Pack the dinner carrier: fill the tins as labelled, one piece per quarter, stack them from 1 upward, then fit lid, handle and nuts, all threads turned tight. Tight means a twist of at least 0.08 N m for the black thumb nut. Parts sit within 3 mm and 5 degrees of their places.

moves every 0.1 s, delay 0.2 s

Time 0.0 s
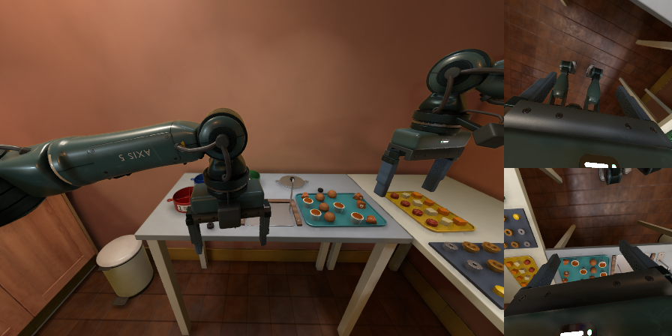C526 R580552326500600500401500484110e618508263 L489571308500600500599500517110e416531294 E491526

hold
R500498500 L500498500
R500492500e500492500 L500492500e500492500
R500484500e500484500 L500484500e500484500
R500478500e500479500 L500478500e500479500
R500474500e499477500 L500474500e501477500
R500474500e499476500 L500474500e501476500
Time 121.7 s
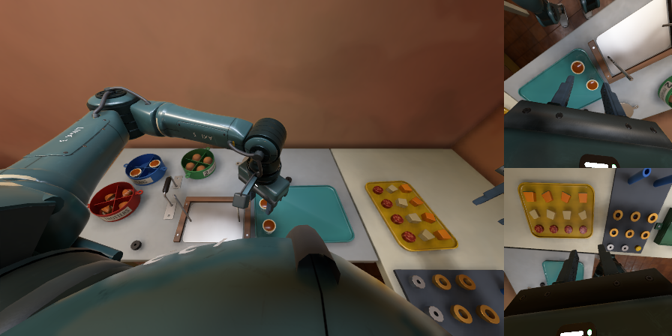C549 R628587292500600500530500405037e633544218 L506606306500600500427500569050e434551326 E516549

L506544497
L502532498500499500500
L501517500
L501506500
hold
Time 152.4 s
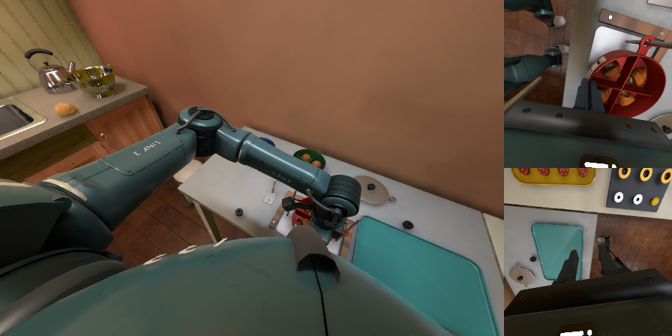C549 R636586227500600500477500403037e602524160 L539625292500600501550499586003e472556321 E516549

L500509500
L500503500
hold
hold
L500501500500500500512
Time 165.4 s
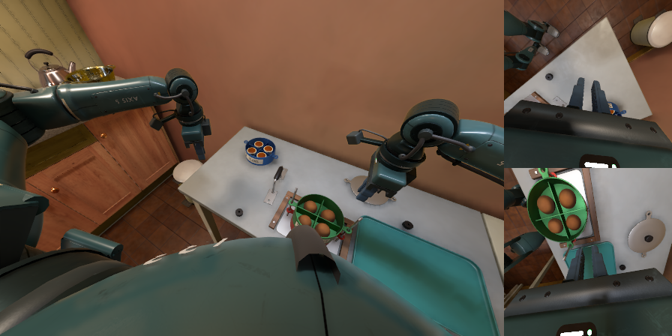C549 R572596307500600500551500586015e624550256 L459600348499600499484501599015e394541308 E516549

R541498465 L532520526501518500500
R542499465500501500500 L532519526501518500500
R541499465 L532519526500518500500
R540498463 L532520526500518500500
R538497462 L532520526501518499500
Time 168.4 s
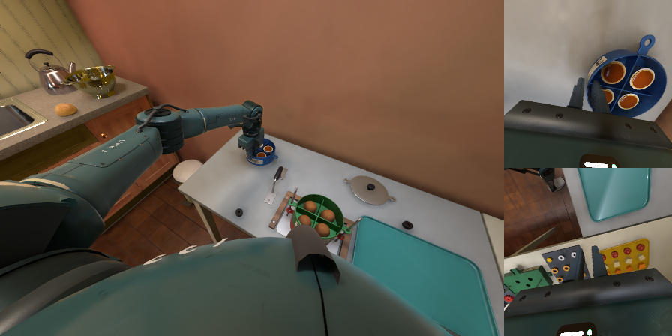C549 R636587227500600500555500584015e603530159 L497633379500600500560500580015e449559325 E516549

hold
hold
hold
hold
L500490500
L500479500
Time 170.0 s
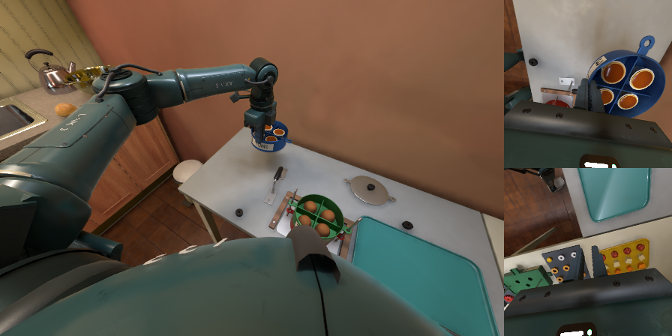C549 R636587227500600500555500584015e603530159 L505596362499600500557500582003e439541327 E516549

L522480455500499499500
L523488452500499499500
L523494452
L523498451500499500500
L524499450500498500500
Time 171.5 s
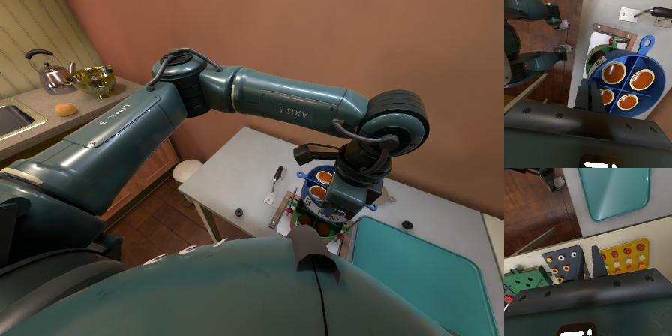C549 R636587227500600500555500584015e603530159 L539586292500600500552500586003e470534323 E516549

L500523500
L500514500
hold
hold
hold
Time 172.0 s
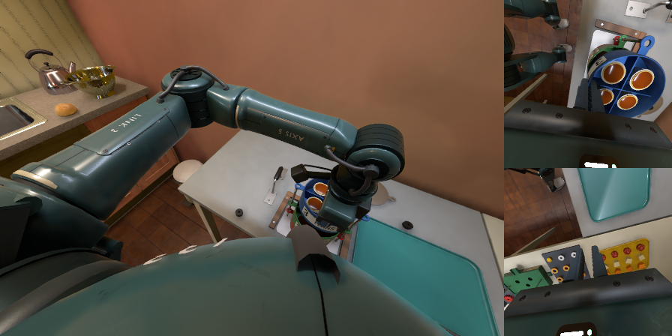C549 R636587227500600500555500584015e603530159 L540597291500600500552500586003e472539323 E516549

L500501501502498499500
L500504502502497499500
L500505501
L500505500
L500505500
L500506500
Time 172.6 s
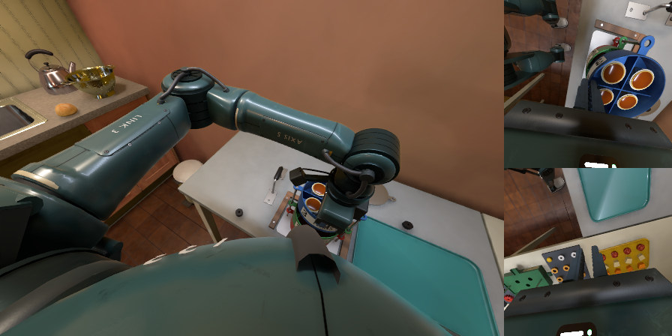C549 R636587227500600500555500584015e603530159 L539598292500600501549499587003e471540323 E516549

L500504500
hold
hold
L500507500
L500515500
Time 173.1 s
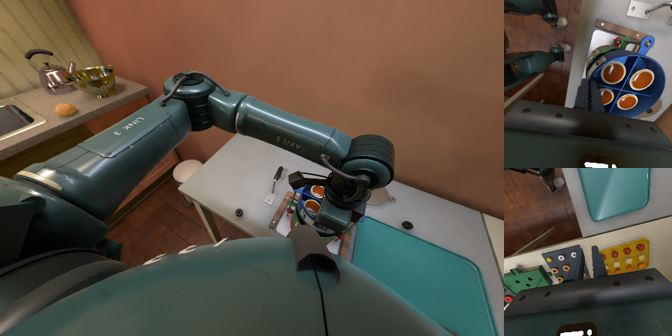C549 R636587227500600500555500584015e603530159 L539601292501600501549499587003e471541323 E516549

L500515500
L500510500501500499500
L500505500
hold
hold
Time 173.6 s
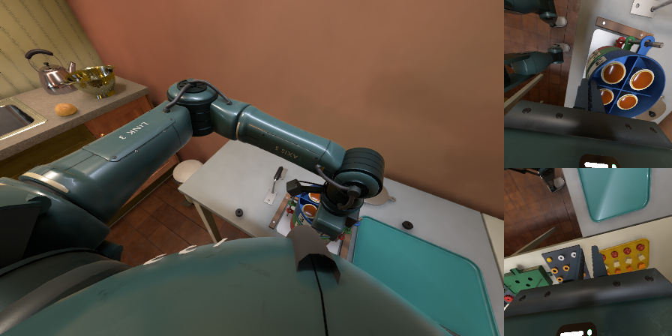C549 R636587227500600500555500584015e603530159 L539607292501600502549498587003e472544323 E516549

L500501500500500500512
hold
hold
hold
hold
hold
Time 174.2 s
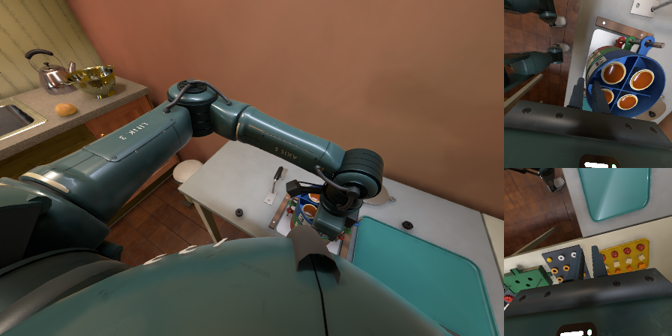C549 R636587227500600500555500584015e603530159 L539607292501600502549498587015e472544323 E516549

hold
hold
hold
R498504511500503500522 L500487500
R496508523500505500500 L498475501500499500500
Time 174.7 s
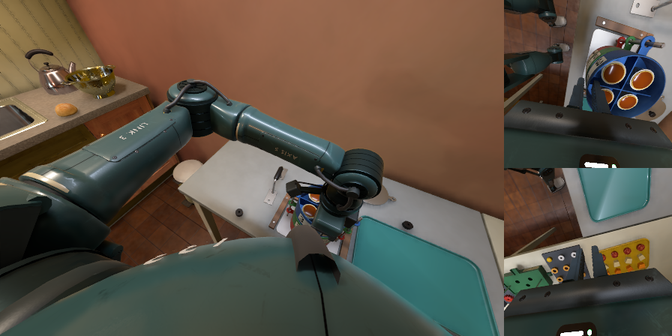C549 R636587227500600500555500584015e603530159 L539607292501600502549498587015e472544323 E516549

R493513536500507500500 L487473506500494500500
R491517545500509500500 L473478511500489501500
R490518550500510500500 L460485517500486500500
R490518550500510500500e533512543 L453492519499485500500
R490518550501510500500 L449495520499485500500
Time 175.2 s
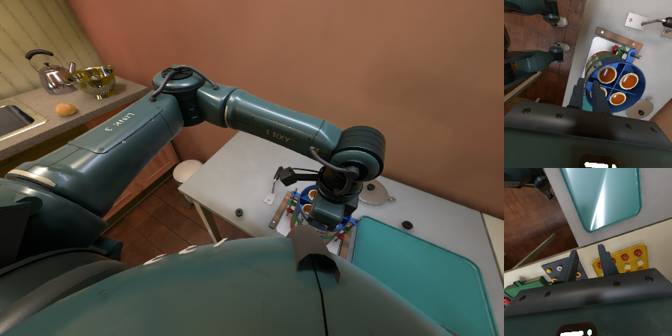C549 R634592241500600500563500578037e613531169 L533597294501600502542498591015e465539325 E516549

R491518551501510500500 L448495520499485501500
R491517551500511500500 L449495520500484501500e443493497
R491518551500511500500 L449496520500484501500
R491518550500510499500 L449496520500485500500
R490518550500510499500 L449495520499485500500
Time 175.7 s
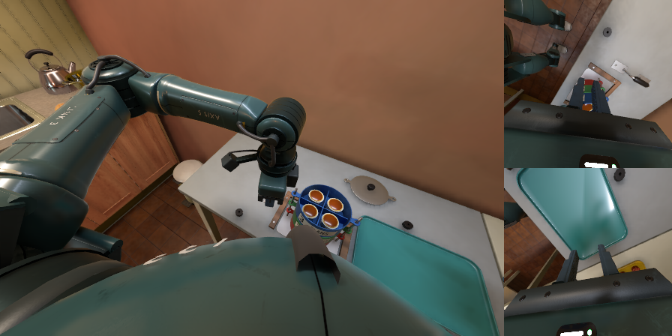C549 R629602268500600499577500564037e629538194 L507593304501600501514499599015e435536327 E516549

R490518550501510500500 L449495521499485501500
R491518550501510500500 L449495521500485501500
R492517550500510500500e497514552 L449495520500484501500
R491517550500510499500e493513552 L449495520500484501500
R491517550501510499500e490511548 L450495521500485500500
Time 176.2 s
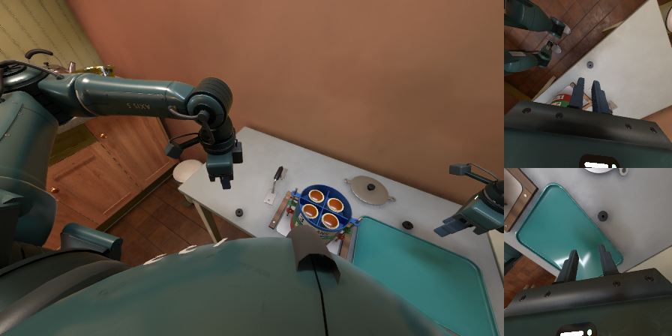C549 R623612295500600499588500548037e633547222 L479591315500600501486499599015e404536316 E516549

R491519550501510500500 L450495521500485500500
R492518551501510500500 L449495520499484500500
R492518551500510499500 L451495519499485500500
R492518551500510499500 L459496516500488501500
R492519548501509499500 L471497512500491501500
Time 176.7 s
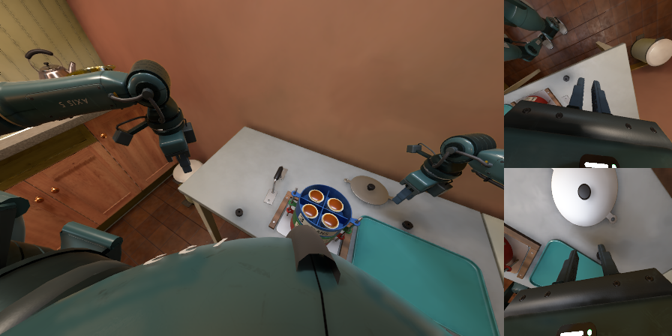C549 R618623325500600499596500529037e623555255 L449588327501600500455501589015e380538292 E516549

R495521534501508500500 L485499507
R498521518501506500500
R500513506
hold
R501500500
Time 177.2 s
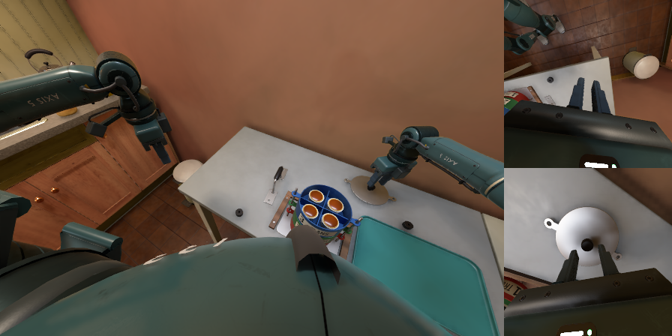C549 R614632343500600498599500515037e611560270 L438587331500600500446501584015e377539288 E516549

hold
R500501500
R500505500
R499510500
R499512500
R500510500
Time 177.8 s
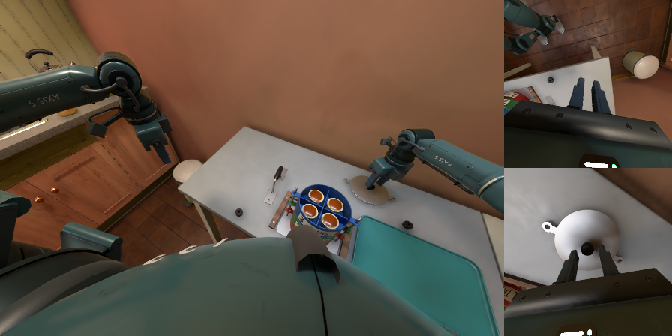C549 R614634343500600499599500515037e610561271 L438587331500600500446500584015e377539288 E516549

R500506500
R500502500
hold
R501500500500501500493
hold
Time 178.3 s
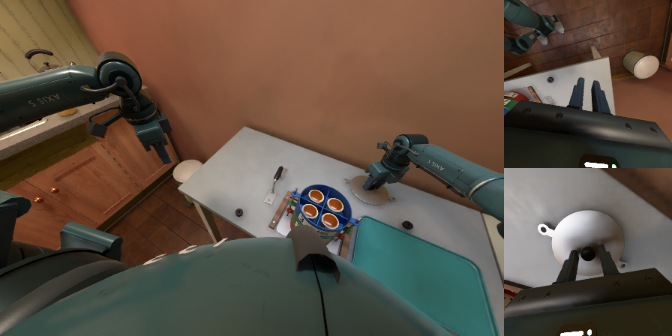C549 R614639343500600499599500515037e609563271 L438587331500600500446500584015e377539288 E516549

R500500500500500500493
R499500500500500500493
R500500500500500500493
hold
hold
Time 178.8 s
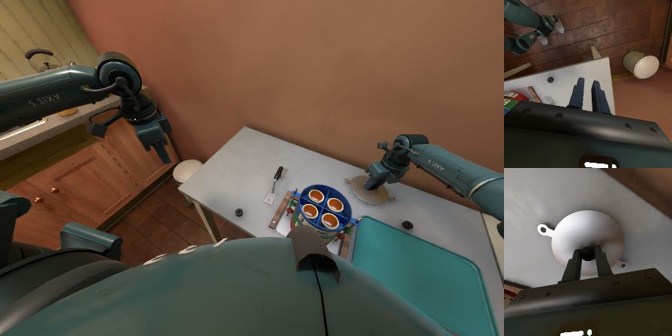C549 R614639343500600499599500514025e609563271 L438587331500600500446500584015e377539288 E516549

R500500500500500500493
R500500500500500500504
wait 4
R500490500
R499479500
R494470496
R486466492
R478462487
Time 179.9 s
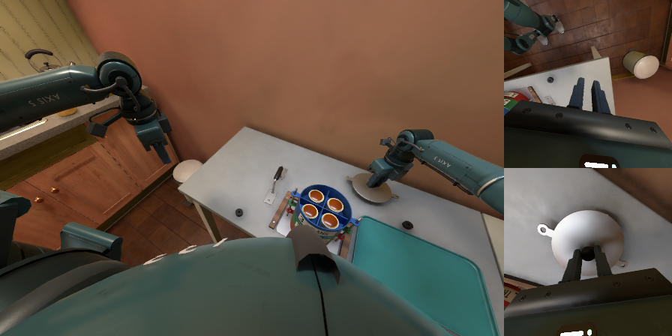C549 R614633343500600499599500514024e610561271 L438587331500600500446500584015e377539288 E516549

R471462483
R468462482499500501500
R467462482
R467462481
R467463481
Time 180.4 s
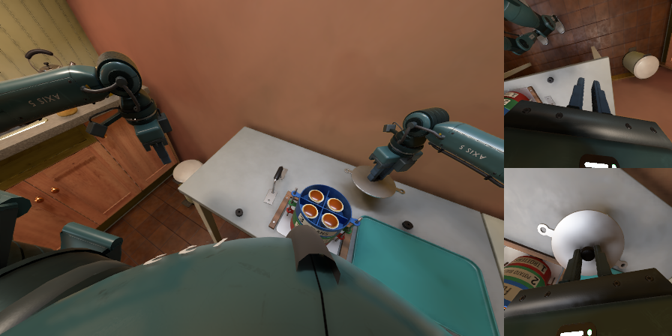C549 R600613335500600499599500514024e618554264 L438587331500600500446500584015e377539288 E516549

R465465480
R462470479
R459476477
R456484475
R455491475
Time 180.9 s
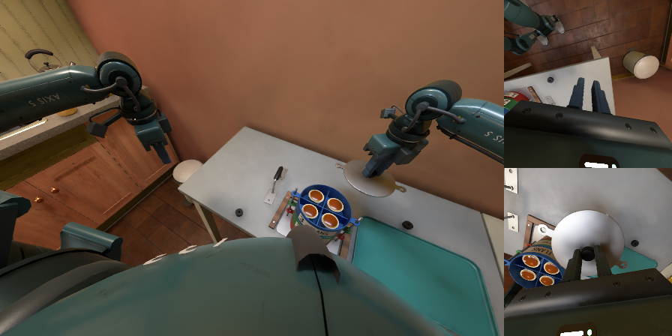C549 R582594325501600499599500514024e621547261 L438587331500600500446500584015e377539288 E516549

R454496474e493497511
R454499474
R456500475
R463501479499499501500
R474502485
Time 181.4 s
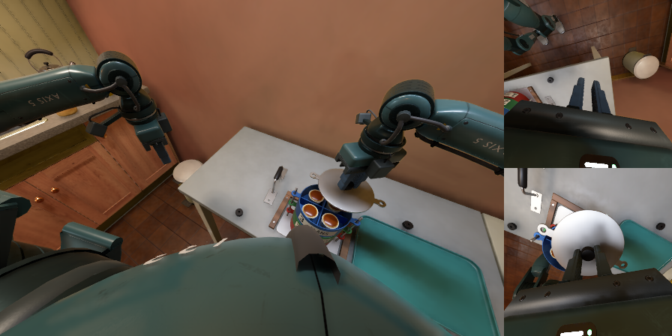C549 R558591311501600499599499514024e618546266 L438586331500600500446500584015e377538288 E516549

R487505492
R496508498
R500506500
hold
hold
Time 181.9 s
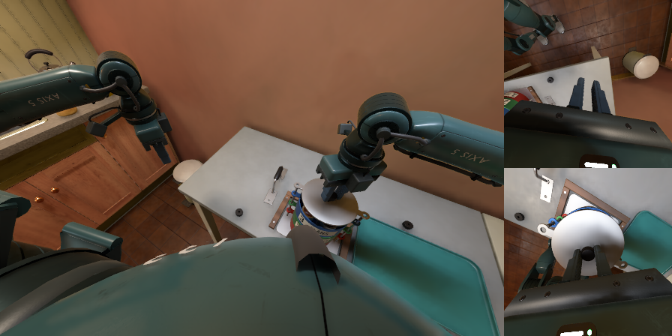C549 R548593305500600499599500515024e614547271 L438586331500600500446500584015e377538288 E516549

R500503501501500499500
R501506502501501499500
R501506501
R501506501
R500506500
R500507500
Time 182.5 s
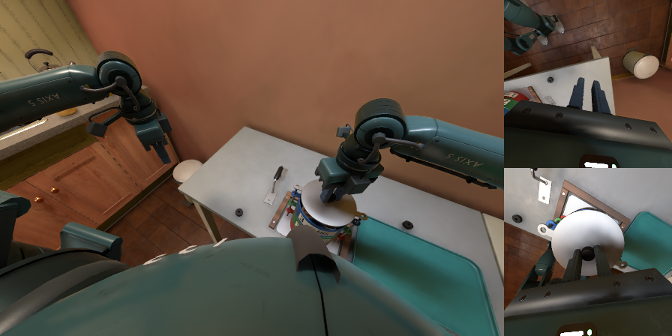C549 R548595306501600499599499514024e614548271 L438586331500600500446500584015e377538288 E516549

R500507500
R500507500
R500506500
R500506500
hold
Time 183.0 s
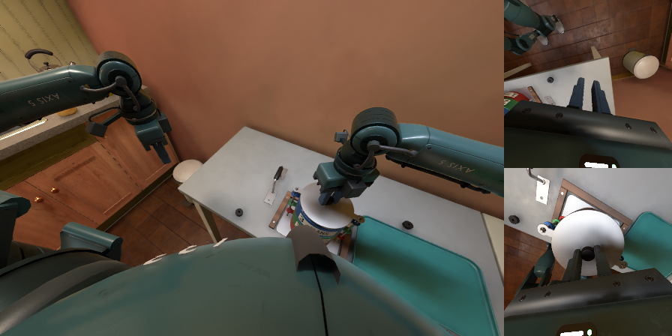C549 R548599306501600499599499514024e614550270 L438586331500600500446500584015e377538288 E516549

hold
hold
hold
hold
hold
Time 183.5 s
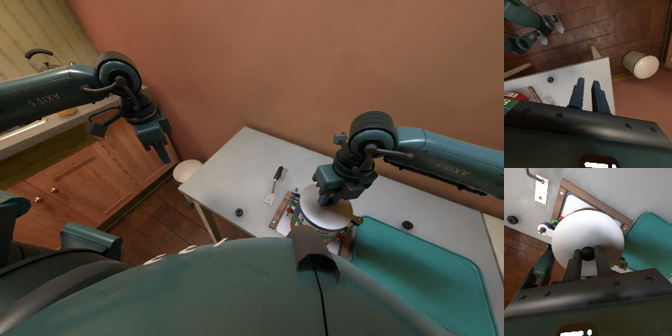C549 R548600306501600500599499514024e614551270 L438586331500600500446500584015e377538288 E516549

R500501500500500500513
hold
hold
hold
hold
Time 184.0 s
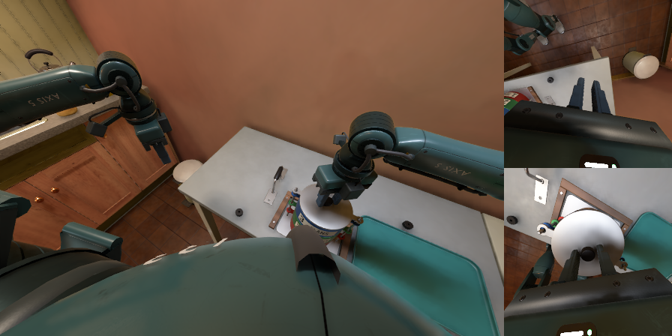C549 R548601306501600500599499514037e614551270 L438586331500600500446500584015e377538288 E516549

hold
R500487500 L511504502500498500523
R502475499500499500500 L523508505500496500500e512497519
R514474494500496500500 L536513508500493500500e522495531
R528480488500493500500 L546515511500491500500e529498538
R541488482500490500500 L551517511501491500500
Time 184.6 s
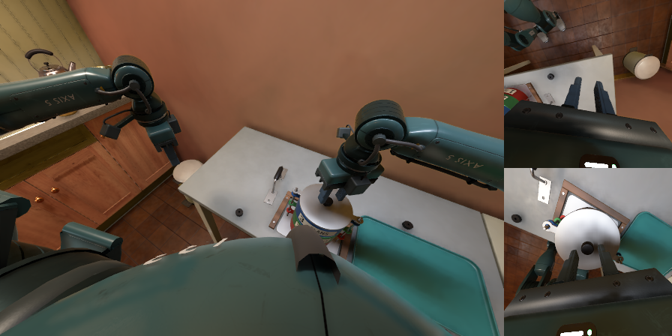C549 R549594305501600500599499516037e614549271 L445589332500600500443500582029e380538292 E516549

R548494478500489500500 L552518511501491500500
R550498477500489500500 L551518511500491500500
R550499476500489500500 L551517511500490500500
R549499476500489500500 L551517511500490500500
R549498475500489499500 L551517511501491499500
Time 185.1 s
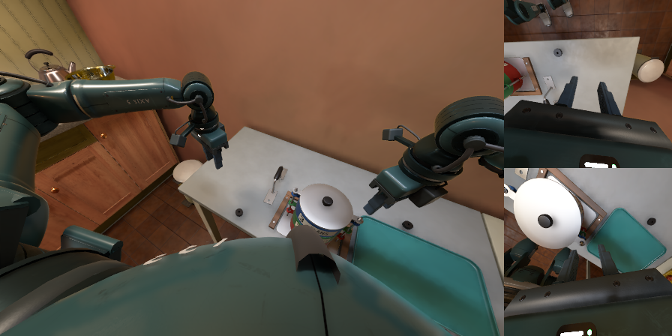C549 R573589295501600500594499534037e627545249 L472598339500600500429500571038e399539313 E516549

R548498472500489499500 L550518511501491499500
R547498469500489500500 L550518512500491500500e549506516
R544499467499489500500 L551517512500491500500
R542499465499490500500 L551516512501491500500
R540498462500489499500 L550518512501491499500
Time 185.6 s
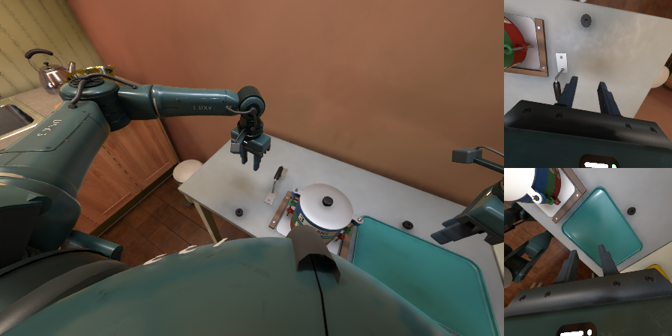C549 R599588280500600501585499552037e633542216 L500608345500600499418500557038e425544325 E516549

R538498459500489499500 L547519511501491499500
R534498456500489500500e477492447 L533520507501493500500
R532499455500489500500e473495448 L518520505501495500500
R529498453500489500500e470496453 L506513503
R527498452499489500500 L501505501500499499500
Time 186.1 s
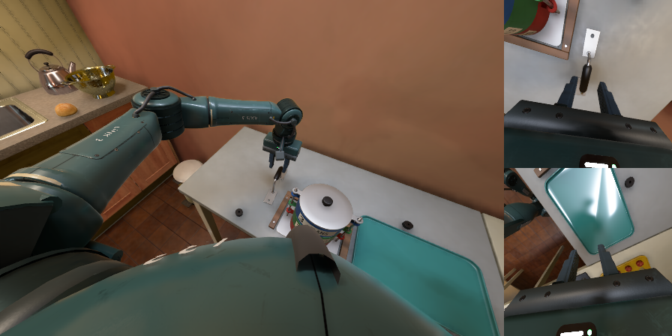C549 R619588258500600501574499568037e625536185 L522618350499600500410499544038e451550327 E516549

R527498452499489500500 L500500500
R527499452499489499500
R521499461499491499500
R515499472500493500500e483501486
R508500486e491504492
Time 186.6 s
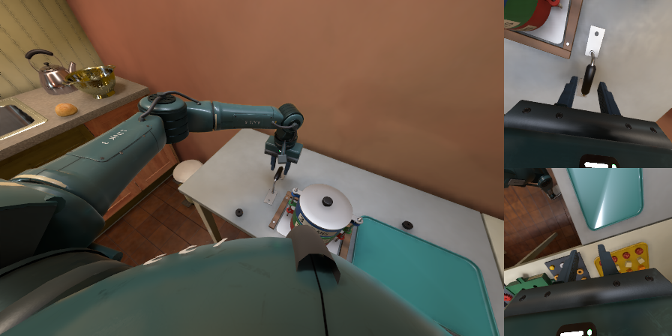C549 R633587232500600500559500581037e608534163 L523621350500600500409500542038e453552326 E516549

hold
R501500500
hold
hold
hold
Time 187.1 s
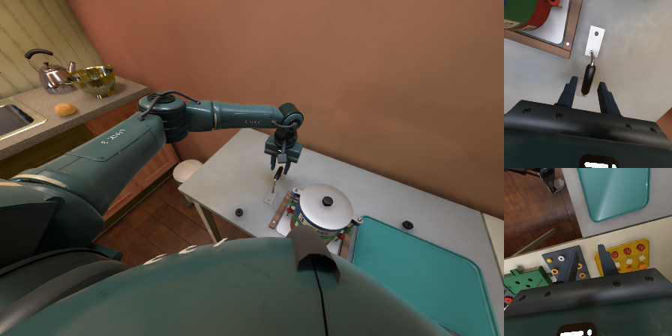C549 R636587227500600501555500583037e603534159 L523620350500600500409500542038e453552326 E516549

L500508501
L501515501
L501518500
L500515500
L500509500
hold
